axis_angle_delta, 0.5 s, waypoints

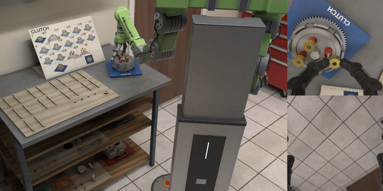R 350 -297 85, 0 0 -100, 0 100 0, 126, tips 18 -74 147, 18 74 147, -18 74 147, -18 -74 147. L 498 447 124, 0 0 -100, -79 62 0, 126, tips 18 103 129, 18 -104 128, -18 -15 148, -18 15 147. Base. Camera -1206 246 976, 83 3 -55, 6 -100 3

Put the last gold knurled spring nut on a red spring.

right position: 0.0 0.0 0.0
left position: 1.7 -0.3 -0.6; rotation: 0.01 -0.07 1.00 9.2; thumb: 0.0 0.0 0.0; index: 0.0 -0.1 -0.2; middle: 0.0 1.3 -0.5; ring: 0.0 -1.2 -0.5
base: 0.0 0.0 0.0
